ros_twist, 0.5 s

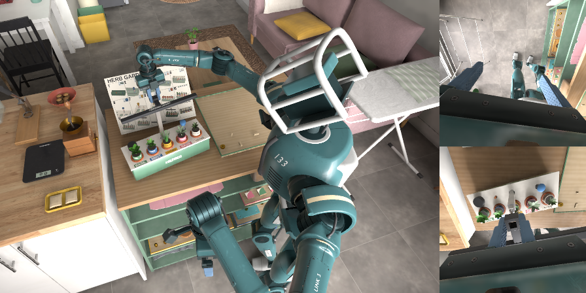R 540 -464 338, -1 1 -100, -90 -43 0, 24. L 339 250 397, 0 0 -100, 0 -100 0, 110. Base. Camera 319 583 1174, -3 -66 -75, -100 7 -2

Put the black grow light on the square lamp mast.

right_twist: {linear: {x: 0.007, y: -0.005, z: -0.036}, angular: {x: -0.02, y: -0.01, z: 0.00}}
right_gripper: {position: 0.000}
left_twist: {linear: {x: 0.000, y: 0.000, z: 0.000}, angular: {x: 0.00, y: 0.00, z: 0.00}}
left_gripper: {position: 0.110}
cmd_vel: {linear: {x: 0.001, y: 0.000}, angular: {z: 0.000}}
